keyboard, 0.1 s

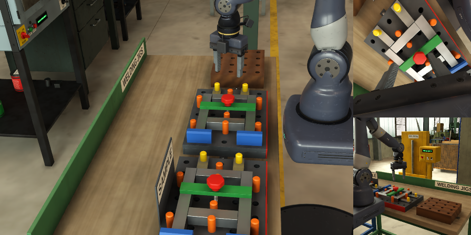R 125 654 1283, 0 100 0, 81 0 -59, 70. Base. Camera 842, -3 54 84, 100 6 0

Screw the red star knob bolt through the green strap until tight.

> d3 r16 w16
